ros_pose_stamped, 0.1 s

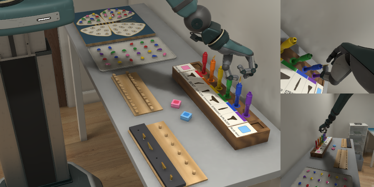R 414 628 139, 34 5 -94, 14 98 11, 6, tips 18 32 107, 18 62 108, 6 44 74. Base. Camera 1246 5 747, -79 28 -55, 34 94 -1
pose: {position: {x: 0.4140, y: 0.6280, z: 0.1392}, orientation: {x: 0.079, y: 0.981, z: 0.041, w: 0.170}}
gripper: {position: 0.0056}
thumb: {thumb_x: 0.0176, thumb_y: 0.0322, thumb_z: 0.1066}
index: {index_x: 0.0178, index_y: 0.0619, index_z: 0.1082}
middle: {middle_x: 0.0061, middle_y: 0.0438, middle_z: 0.0741}
base: {forward: 0.0000, left: 0.0000, turn_left: 0.000}

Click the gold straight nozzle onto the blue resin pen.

pose: {position: {x: 0.4146, y: 0.6281, z: 0.1366}, orientation: {x: 0.079, y: 0.981, z: 0.042, w: 0.170}}
thumb: {thumb_x: 0.0177, thumb_y: 0.0324, thumb_z: 0.1072}
index: {index_x: 0.0182, index_y: 0.0618, index_z: 0.1083}
middle: {middle_x: 0.0063, middle_y: 0.0437, middle_z: 0.0741}
base: {forward: 0.0001, left: 0.0000, turn_left: 0.000}
